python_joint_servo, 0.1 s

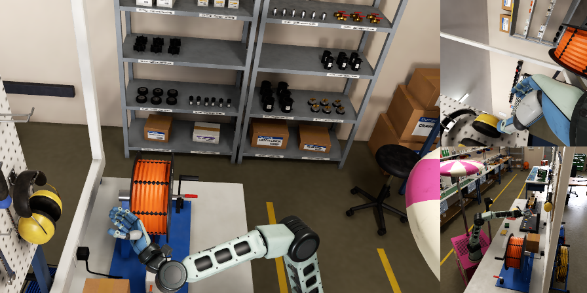R joints -15 15 55 83 53 -67 33, 729 429 511, 60 63 49, 73 -68 -4, 59, tips 12 3 105, 18 75 106, 3 75 106, -11 76 102, -23 75 92. Camera 95 802 1377, 49 -60 -63, -72 -68 10
arm.servo_j([-0.267, 0.264, 0.963, 1.448, 0.923, -1.168, 0.568])
arm.gripper.move(0.059)
arm.move_thumb(0.012, 0.003, 0.105)
arm.move_index(0.018, 0.075, 0.106)
arm.move_middle(0.003, 0.075, 0.106)
arm.move_ring(-0.011, 0.076, 0.102)
arm.move_little(-0.023, 0.075, 0.092)

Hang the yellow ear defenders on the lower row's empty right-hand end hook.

arm.servo_j([-0.267, 0.262, 0.964, 1.448, 0.927, -1.167, 0.565])
arm.move_thumb(0.012, 0.004, 0.105)
arm.move_ring(-0.011, 0.075, 0.102)
arm.move_little(-0.023, 0.077, 0.091)
